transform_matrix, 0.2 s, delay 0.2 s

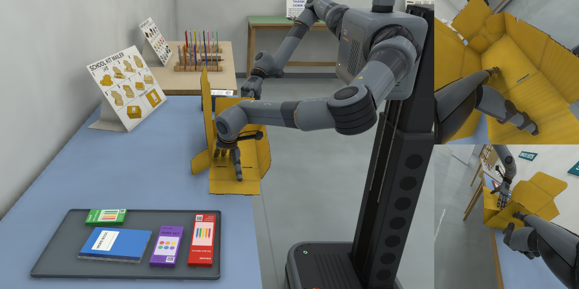R 421 -239 926, 12 18 -98, 51 83 22, 0, tips 37 82 87, 33 141 98, 6 40 65, -13 37 60. L 517 162 854, 3 16 -99, -9 98 15, 96, tips 44 13 120, 34 -145 93, 6 -157 97, -22 -144 97. Base. Camera 547 1212 1470, 1 -90 -44, -100 -1 0
right matrix: -0.850 0.513 0.119 0.421 0.527 0.831 0.181 -0.239 -0.006 0.216 -0.976 0.926; gripper: 0.000; thumb: 0.037 0.082 0.087; index: 0.033 0.141 0.098; middle: 0.006 0.040 0.065; ring: -0.013 0.037 0.060
left matrix: -0.996 -0.087 0.029 0.517 -0.082 0.984 0.156 0.162 -0.042 0.153 -0.987 0.854; gripper: 0.096; thumb: 0.044 0.013 0.120; index: 0.034 -0.145 0.093; middle: 0.006 -0.157 0.097; ring: -0.022 -0.144 0.097
base: 0.000 0.000 0.000

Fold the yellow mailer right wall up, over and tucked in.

right matrix: -0.859 0.497 0.121 0.426 0.511 0.835 0.202 -0.233 -0.001 0.235 -0.972 0.928; gripper: 0.009; thumb: 0.026 0.032 0.120; index: 0.026 0.077 0.123; middle: 0.006 0.062 0.112; ring: -0.014 0.060 0.107
left matrix: -0.997 -0.077 0.016 0.514 -0.072 0.979 0.193 0.165 -0.031 0.191 -0.981 0.842; thumb: 0.043 0.010 0.122; index: 0.034 -0.146 0.094; middle: 0.006 -0.148 0.107; ring: -0.022 -0.147 0.093
